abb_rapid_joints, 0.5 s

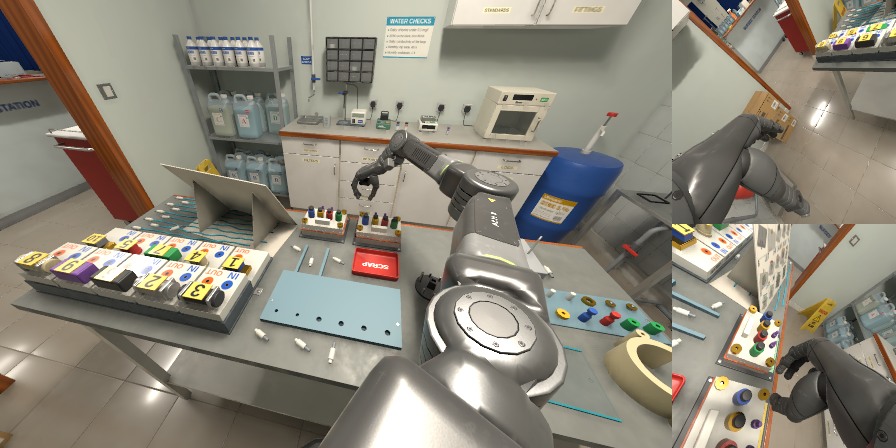R joints 81 79 -77 51 114 -67 -51, 444 -661 162, 0 0 -100, 96 29 -1, 28, tips 15 25 124, 24 68 125, 6 68 125, -9 40 66, -21 39 59. L joints 66 108 -21 100 107 -96 4, 260 521 430, 0 0 -100, -100 0 0, 96, tips 15 12 123, 21 -106 124, 4 -106 125, -13 -107 122, -28 -104 102. Torso joints 329. Base. Head -48 38. Camera 56 -65 584, 52 -59 -62, -74 -67 1
T_ROB_R: MoveAbsJ [81.4,79.3,-77.1,50.6,114.2,-66.8,-51.3], vmax, fine, tool0;
T_ROB_R: g_MoveTo 27.9;
T_ROB_R: Set_thumb [15.4,25.3,124.0];
T_ROB_R: Set_index [24.1,68.0,124.9];
T_ROB_R: Set_middle [6.0,68.4,125.3];
T_ROB_R: Set_ring [-9.5,40.3,65.8];
T_ROB_R: Set_little [-21.2,38.8,59.4];
T_ROB_L: MoveAbsJ [66.1,108.0,-20.7,100.3,107.2,-95.6,3.7], vmax, fine, tool0;
T_ROB_L: g_MoveTo 96.0;
T_ROB_L: Set_thumb [15.1,12.0,123.1];
T_ROB_L: Set_index [21.1,-105.7,124.2];
T_ROB_L: Set_middle [4.0,-106.2,125.3];
T_ROB_L: Set_ring [-12.5,-106.9,121.5];
T_ROB_L: Set_little [-28.1,-104.4,102.2];
Set_torso [329.5];
Set_base [0.0,0.0,0.0];
Set_head [-48.2,37.6];

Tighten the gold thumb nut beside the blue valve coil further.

T_ROB_R: MoveAbsJ [80.1,77.5,-74.2,47.5,119.5,-79.3,-71.3], vmax, fine, tool0;
T_ROB_R: g_MoveTo 28.3;
T_ROB_R: Set_thumb [15.6,25.2,123.9];
T_ROB_R: Set_index [24.2,67.9,125.0];
T_ROB_R: Set_middle [6.6,68.6,125.3];
T_ROB_R: Set_ring [-9.5,40.5,65.8];
T_ROB_R: Set_little [-21.0,38.7,58.9];
